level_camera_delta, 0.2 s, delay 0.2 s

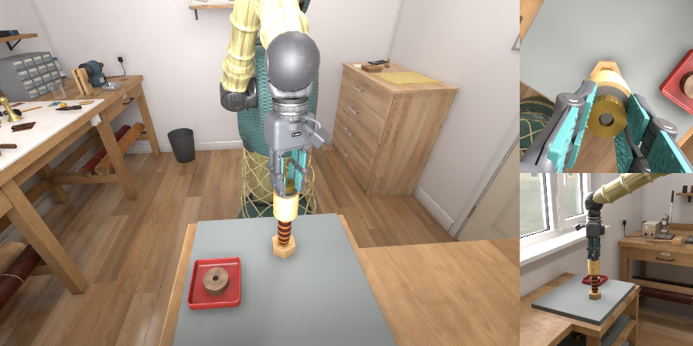R 50 305 418, 1 100 -2, -93 0 -37, 29. Camera 549, -1 56 83, 100 2 0

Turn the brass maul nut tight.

R500499500500504500471
